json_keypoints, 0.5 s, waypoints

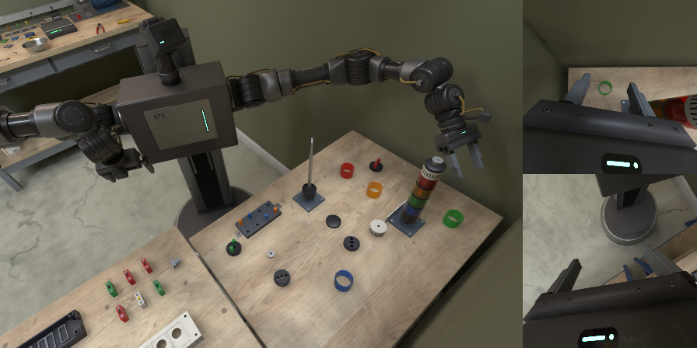R 282 -179 211, -39 0 -92, 0 100 0, 110. L 573 771 208, 72 13 -68, 18 -98 -1, 66. Base. Camera 1004 113 862, -67 11 -73, 24 97 -8
{"right": {"points": [328.3, -179.6, 321.9, 281.6, -244.0, 211.0, 281.9, -114.0, 211.6]}, "left": {"points": [487.2, 755.3, 289.8, 580.9, 728.8, 207.5, 565.8, 813.7, 208.0]}, "base": [0.0, 0.0, 0.000]}

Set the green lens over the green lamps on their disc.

{"right": {"points": [328.4, -179.7, 321.7, 281.6, -244.1, 210.9, 281.9, -114.1, 211.5]}, "left": {"points": [529.8, 758.5, 132.8, 623.8, 731.7, 51.0, 608.7, 816.6, 51.3]}, "base": [-0.3, 0.0, 0.000]}
